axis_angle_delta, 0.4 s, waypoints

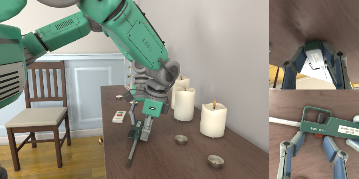R 516 36 18, -19 14 -97, 26 96 9, 37. L 505 120 17, -11 -41 -91, 97 -25 0, 30. Camera 443 -491 298, 7 97 -25, 100 -7 0

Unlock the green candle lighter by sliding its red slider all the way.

right position: -0.3 -1.1 0.0
left position: -0.1 0.0 0.0; gripper: 1.8
